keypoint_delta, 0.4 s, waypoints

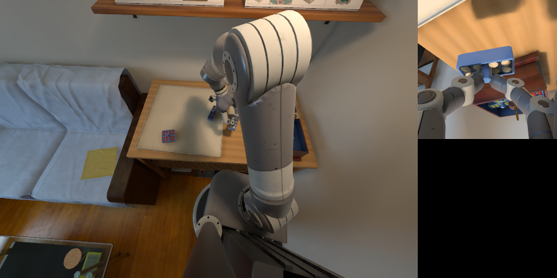R 138 624 433, 44 87 -24, 57 -6 82, 6, tips 0 -17 175, 30 102 174, 0 13 177, -30 105 172. Base. Camera 788, 0 89 45, 100 0 0

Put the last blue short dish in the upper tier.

R639487461437498461444499430t500519490i500506496m500468483r500503498 B500500500
